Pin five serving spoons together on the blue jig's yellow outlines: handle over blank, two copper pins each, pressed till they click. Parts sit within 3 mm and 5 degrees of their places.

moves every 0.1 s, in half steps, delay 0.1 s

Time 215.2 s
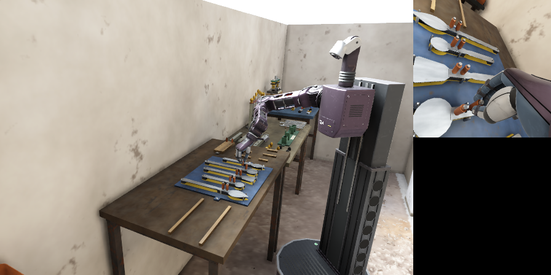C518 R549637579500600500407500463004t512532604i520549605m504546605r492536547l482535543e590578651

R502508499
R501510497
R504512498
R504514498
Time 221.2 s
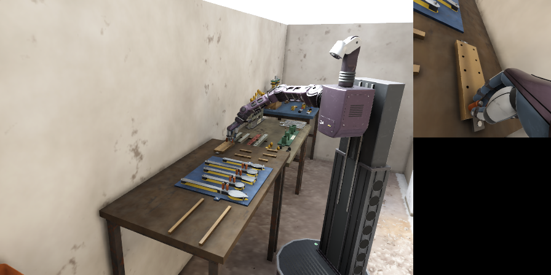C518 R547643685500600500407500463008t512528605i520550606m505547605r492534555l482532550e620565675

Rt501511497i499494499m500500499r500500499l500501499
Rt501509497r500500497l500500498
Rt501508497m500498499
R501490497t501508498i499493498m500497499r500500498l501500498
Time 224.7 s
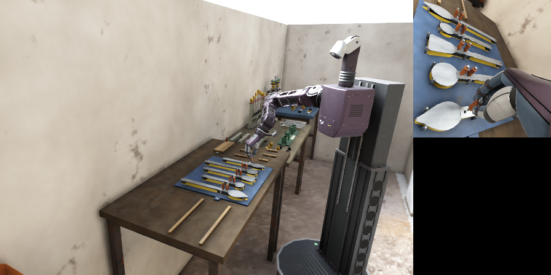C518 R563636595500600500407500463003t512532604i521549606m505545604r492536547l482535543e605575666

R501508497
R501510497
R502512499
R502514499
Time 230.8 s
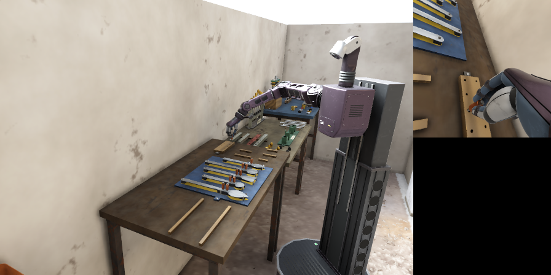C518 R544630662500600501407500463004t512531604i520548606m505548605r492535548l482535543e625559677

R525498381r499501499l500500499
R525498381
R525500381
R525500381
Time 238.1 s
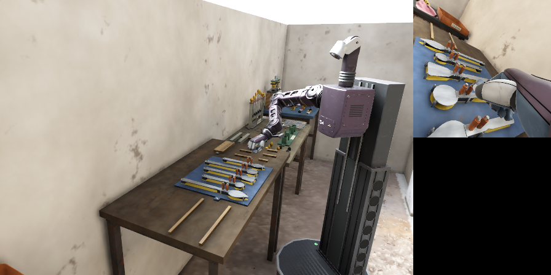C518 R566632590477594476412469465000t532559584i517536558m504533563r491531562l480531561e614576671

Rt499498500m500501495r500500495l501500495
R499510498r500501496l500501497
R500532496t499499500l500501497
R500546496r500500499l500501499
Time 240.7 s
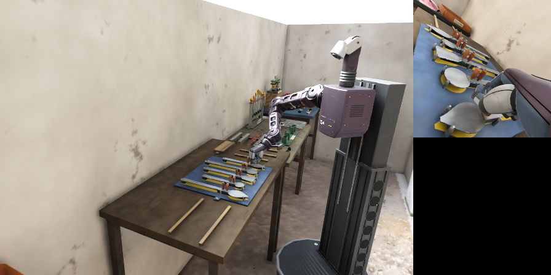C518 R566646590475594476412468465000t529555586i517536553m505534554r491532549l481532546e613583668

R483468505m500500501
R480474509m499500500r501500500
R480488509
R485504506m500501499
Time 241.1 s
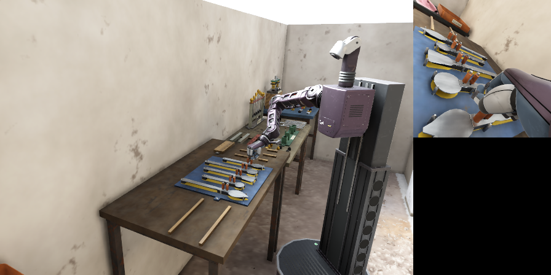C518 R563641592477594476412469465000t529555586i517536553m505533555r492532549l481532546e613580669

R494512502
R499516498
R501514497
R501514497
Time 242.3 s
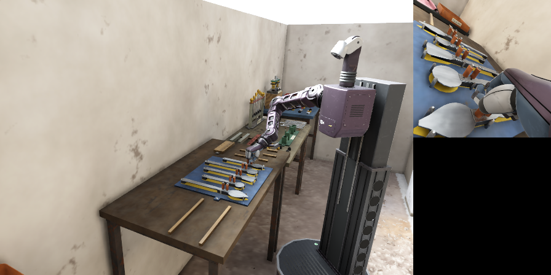C518 R561646593475594476412468465000t529555586i517536553m505534552r492532549l481532546e613582668

hold
R501502497r500500501
R499482492
R489468463m500499502
R483464433e456514469
R480476411m500501499
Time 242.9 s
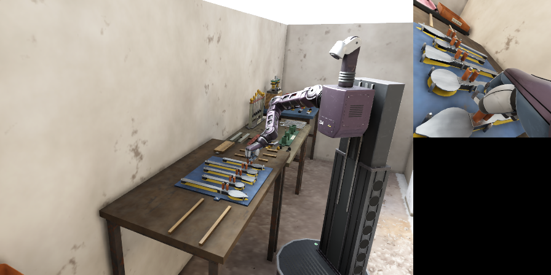C518 R560643591476594476412469465000t529555586i517536553m505533554r492532550l481532546e612581668

R478490412
R481504430
R489510455
R497514477
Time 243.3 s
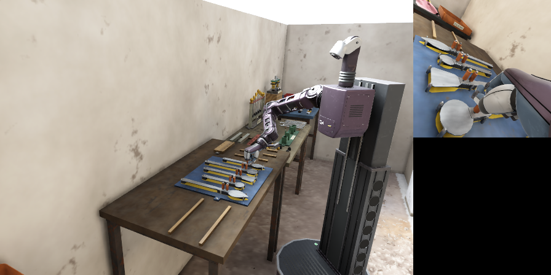C518 R556641575477594476412469465000t529555586i517536553m505534554r492532550l481532546e602588658

R501514491
R501516497
R501514497
R500514500
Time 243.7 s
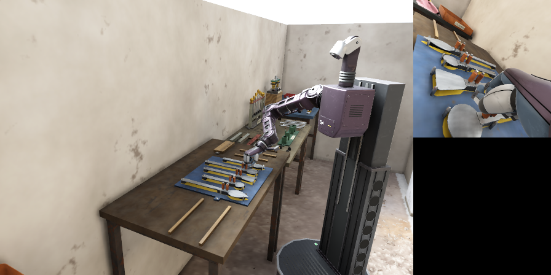C518 R556643572477594476412469465000t529555586i517536553m505534554r492532550l481532546e600591655

R500516500
R503520501
R503526501
R503530501m500499501
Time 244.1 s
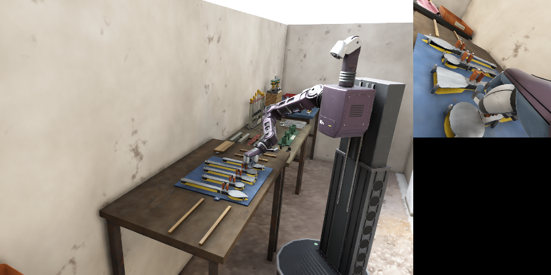C518 R556645572476594475412468465000t529555586i517536553m505534553r492532549l481532546e601592655

R500528500r500500499
R500528500
hold
R500528500
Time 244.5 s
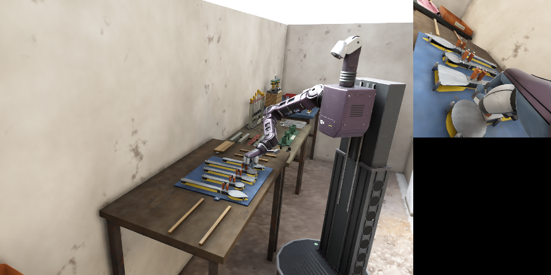C518 R556646572474594476412467465000t529555586i517536553m505534553r492532549l481532546e601593654

Rr500499500
Rm500499502
R502520499r500499501
R502504499
R496488502m500499502e493482505
R487472505
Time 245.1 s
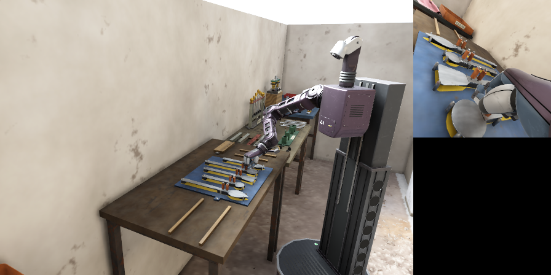C518 R556646572476594476412469465000t529555586i517536553m504533554r492531550l481532546e601593654

R482468508
R480482509m500501499
R482498508r500501500
R488510503
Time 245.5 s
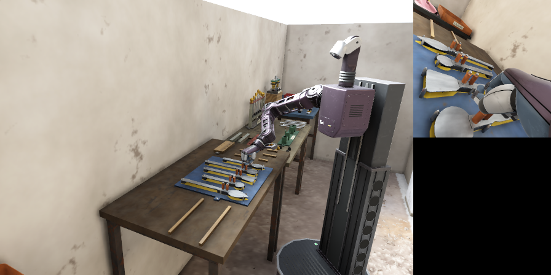C518 R552641574476594476412469465000t529555586i517536553m504533554r492531550l481532546e600588656

R496514500
R501514497
R502514499
R503514501
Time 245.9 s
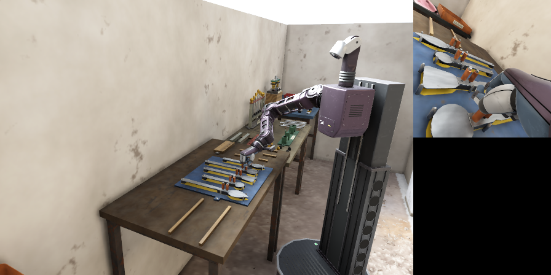C518 R551644574477594475412469465000t529555586i517536553m504534554r492532550l481532546e600589655

R503518501
R503524501
R502530499501500497500r500499500
R502534499
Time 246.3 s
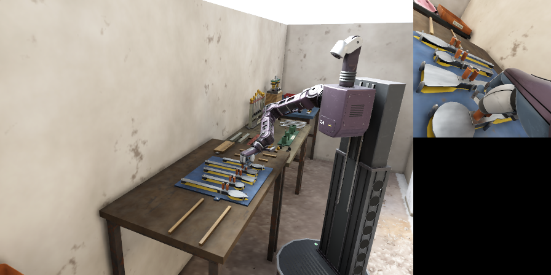C518 R551645574475594476412468465000t529555586i517536553m504534553r492532549l481532546e600590655

R502536499r500499500
hold
hold
R502506499m500499502
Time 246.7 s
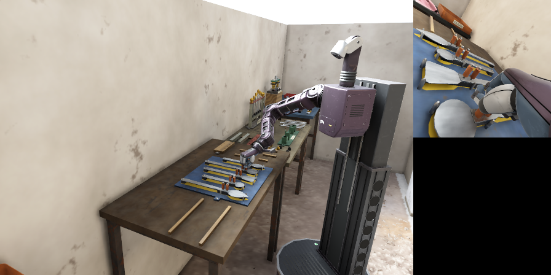C518 R551646575475594476412467465000t529555586i517536553m504534552r492532549l481532546e600591655

R499484494
R491468465
R483460433e456502458
R480474411e447512436
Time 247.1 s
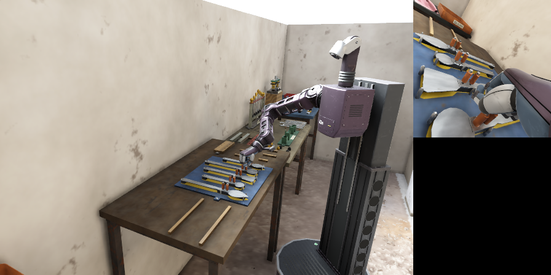C518 R550642571477594476412469465000t529555586i517536553m504533554r492531549l481532546e599590654

R478490412m500501499e452518429
R483504429e468520440
R489510453
R494514476
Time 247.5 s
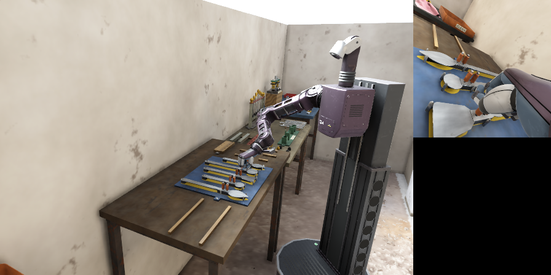C518 R546641556477594476411470465000t529555586i517536553m504534553r492531549l481532546e590593641

R499514492
R501514497
R502514499
R504516498
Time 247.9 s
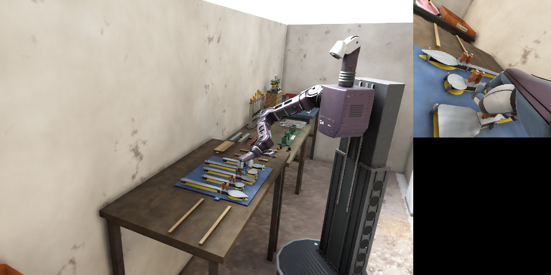C518 R546644554477594476412469465000t529555586i517536553m504534553r492531549l481532546e589595638

R502518499
R503522501
R501528502m500499501
R501534502
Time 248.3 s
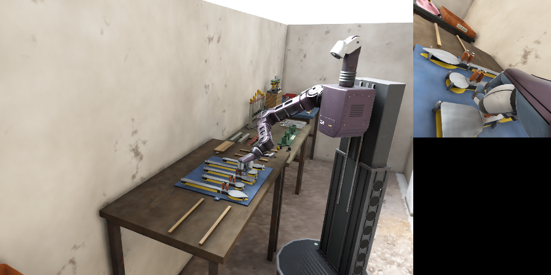C518 R546645554476594476412468465000t529555586i517536553m504534553r492531549l481532546e590596638

R500538500
Rr500500501
hold
R502532499m500499502
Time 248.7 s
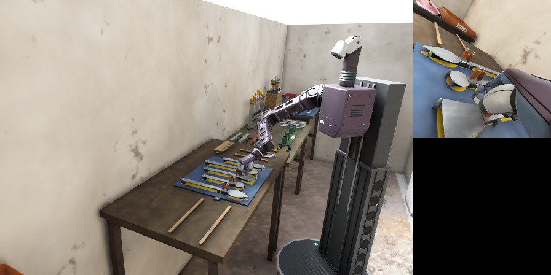C518 R546646554475594476412467465000t529555586i517536553m504534553r492532549l481532546e590597637

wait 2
R502516499
R500500500m501499503r499500501
R493484503
R485470506e489476511
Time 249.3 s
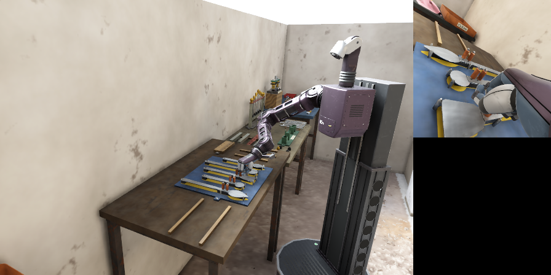C518 R546646554477594476412469465000t529555586i517536553m505533555r491532550l481532546e590597638

R481474510m500500499e489474511
R481488510r501500500
R488504507m499501499
R494512502m499501499
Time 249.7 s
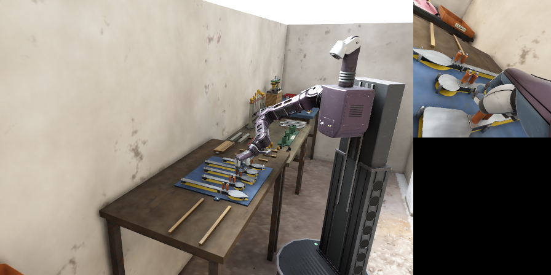C518 R542642556477594476412469465000t529555586i517536553m505533554r492532550l481532546e588593639

R500514500
R501514497
R502514499
R504516498
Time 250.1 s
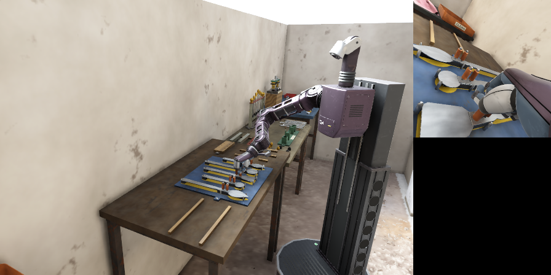C518 R541644556477594476412469465000t529555586i517536553m504534554r492532550l481532546e589594639

R504522500
R503528501
R503534501m501499500r499500499
R503538501
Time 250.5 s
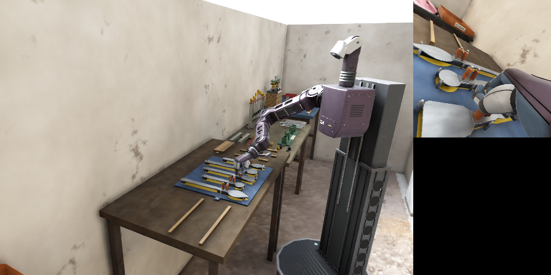C518 R541645556475594476412468465000t529555586i517536553m504534553r492532550l481532546e590595639

hold
R501532497r499499500
Rm501499501
hold
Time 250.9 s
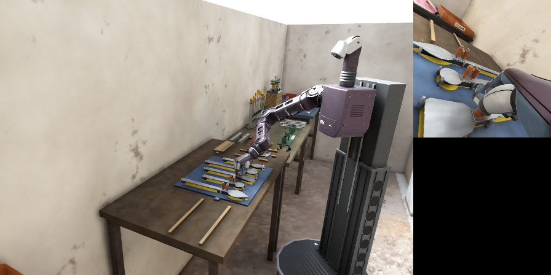C518 R542646556474594476412467465000t529554586i517536553m504534553r492532549l481532546e590596639

hold
R502510499m501499502
R499488494
R490472465e478486479
R481460434m500499501e464488450
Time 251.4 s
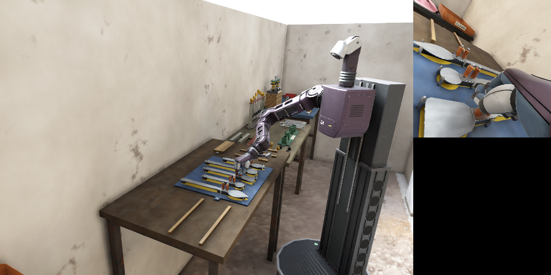C518 R542645557476594477412469465000t529554586i517536553m505533554r491531549l481532546e590596639

R479472414m499500499r501500500e460496426
R478488412m499501499
R483502429
R488510451
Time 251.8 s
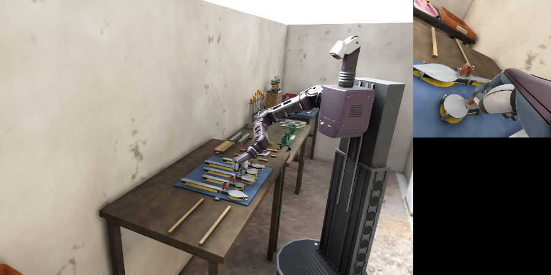C518 R538640542477594476411469465000t529554586i517536553m505533554r492531549l481532546e583595627

R494514476
R501516491
R502514499
R502514499
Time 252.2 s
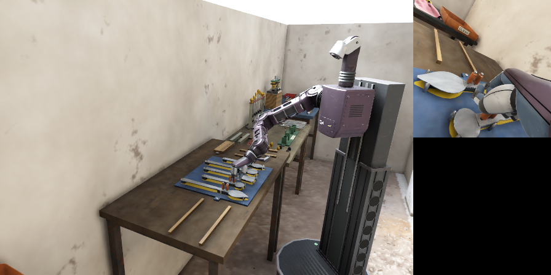C518 R536643536477594476411469465000t529554586i517536553m504534554r492531549l481532546e582597620

R502514499
R504518498
R504522500
R504530498
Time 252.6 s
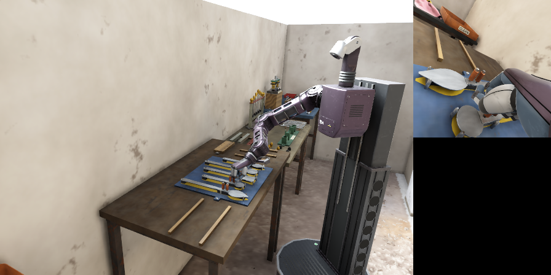C518 R536644536476594476412469465000t529554586i517536553m504534553r492531549l481532546e583598620

R502532499
R502532499
R502534499r499500501
Rm501499501
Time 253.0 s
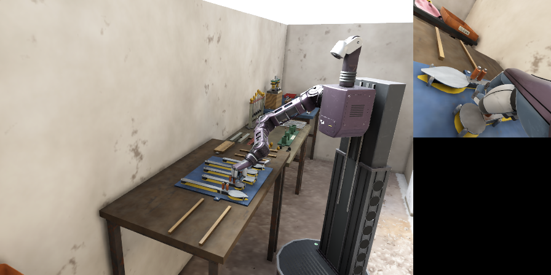C518 R536646536475594476412467465000t529554586i517536553m504534553r492532549l481532546e584599619

R500534500
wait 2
R500518500m500499501e499498503
R500502500e493490505
R493484503r500500501
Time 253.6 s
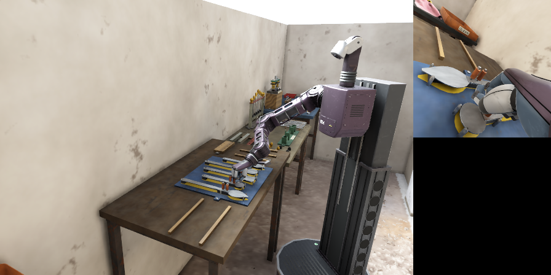C518 R536646536475594476412468465000t529554586i517536553m505534553r491532549l481532546e583599619

R485470506
R480470509
R481486510m500501500
R486504508
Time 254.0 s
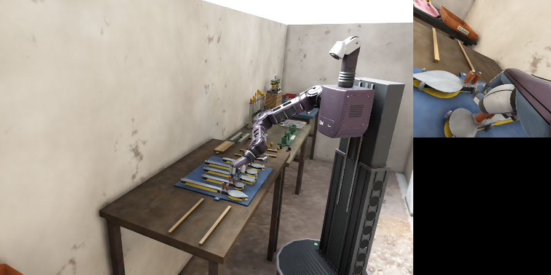C518 R534642537477594476412469465000t529554586i517536553m505533554r491532550l481532546e581596621

R494512502
R501514497
R503514497
R504516498
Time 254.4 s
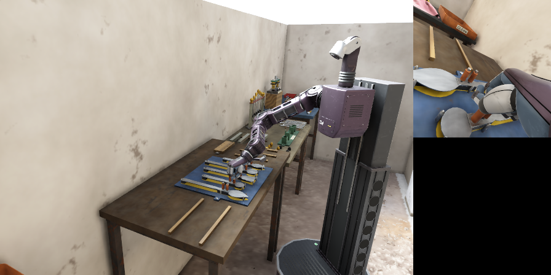C518 R532643538477594476411469465000t529554586i517536553m505534554r492532550l481532546e582596621

R503518501
R503524501r500500499
R503530501
R503536501
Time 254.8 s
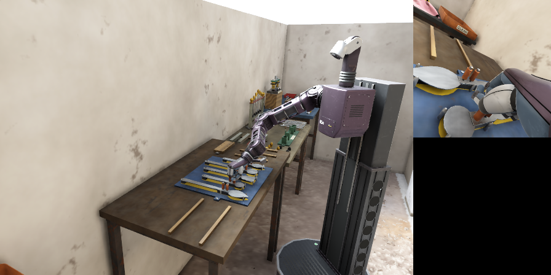C518 R532645538476594476412468465000t529554586i517536553m505534554r492532550l481532546e582597621

R503540501m500499500
R502534499
hold
hold
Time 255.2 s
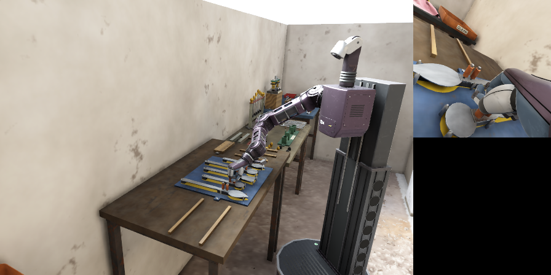C518 R532646538475594476412467465000t529554586i517536553m505534552r492532549l481532546e583598620

R502512499m500499502r500499501e499496503
R499490494e492484501
R490472467e482480479
R483458435
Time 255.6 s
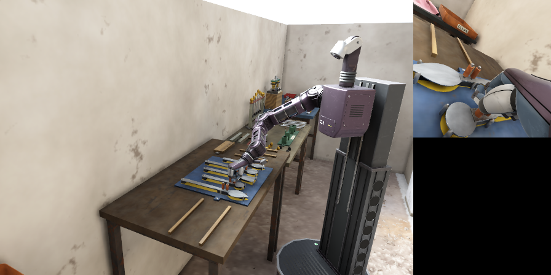C518 R532646538476594477412469465000t529554586i517536553m505534554r492531549l481532546e582597620

R483468414
R481486410r500501500
R482502427m500501499
R489510453
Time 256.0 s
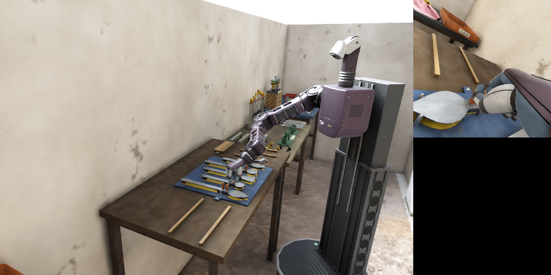C518 R528640524477594476411470465000t529554586i517536553m505533554r492531549l481532546e579595607

R497514477
R501514491
R502514499
R502514499
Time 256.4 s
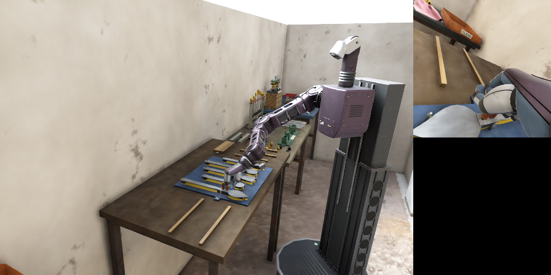C518 R527642518477594476411470465000t529554586i517536553m505534553r492532549l481532546e579596600

R502516499e501502497
R502518499
R501524502
R501532502m500499501
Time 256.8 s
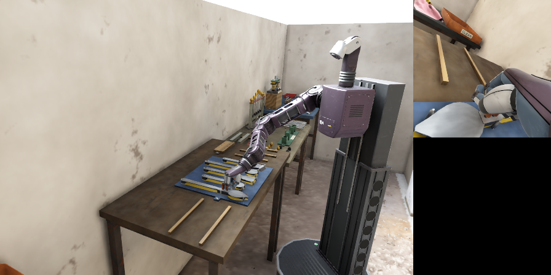C518 R527644518476594476412469465000t529554586i517536553m505534553r492532549l481532546e579596599

R501538502r500499500
R501536502
hold
Rm500499502
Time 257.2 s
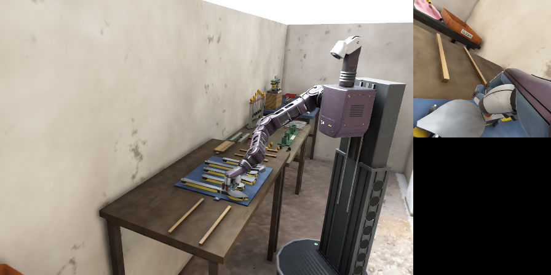C518 R527646518475594476412468465000t529554586i517536553m504534553r492532549l481532546e580597599

R500536500
hold
hold
R502520499
R500502500m500499503
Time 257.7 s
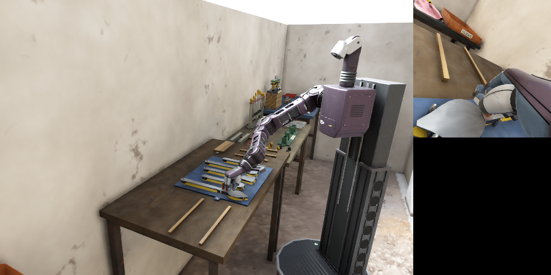C518 R526646518475594476412468465000t529554586i517536553m504534553r492532549l481532546e580597598

R493484503
R485470506
R481472510m501500500
R481486510m500501499
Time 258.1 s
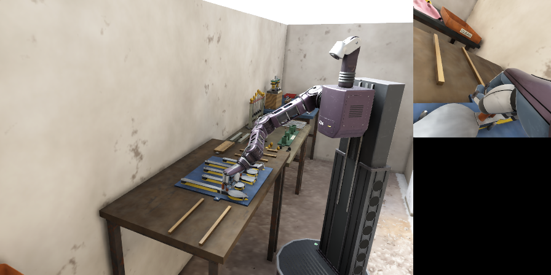C518 R524642519477594476411469465000t529554586i517536553m504533555r492531549l481532546e579596600

R486504508m500501498
R493512503e499496498
R502514499
R502512499
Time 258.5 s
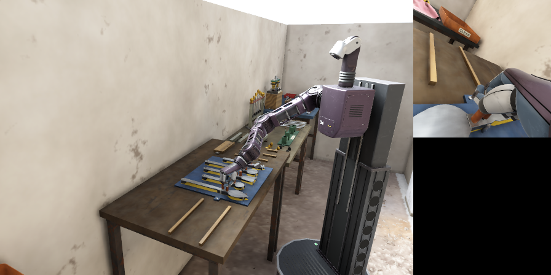C518 R522643520477594476411469465000t529554586i517536553m505534554r492531549l481532546e578594600

R504514498
R504518500
R504524500
R503530501
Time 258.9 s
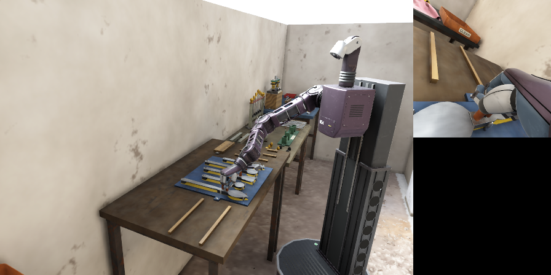C518 R522645520476594476412469465000t529554586i517536553m505534553r492531549l481532546e579595600

R501536502m500499501
R502534499r500501500
R502536499
Rm500499502r500500501
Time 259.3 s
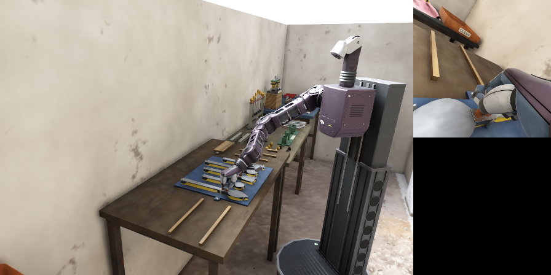C518 R522646520475594476412468465000t529554586i517536553m505534552r492532549l481532546e579596599

hold
Rm500499502
hold
Rm500499502
hold
Rr499499501
R499532498
R500516500m501499503
